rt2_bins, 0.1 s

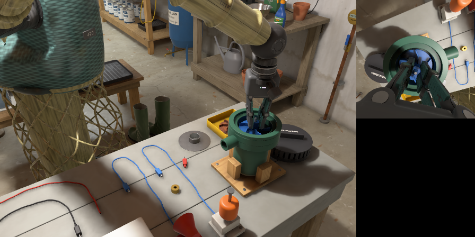R 830 -55 205, 0 0 -100, -92 -39 0, 17. Camera 955 -755 688, -39 72 -57, 89 46 -3

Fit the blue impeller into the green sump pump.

0 128 128 127 128 128 128 165
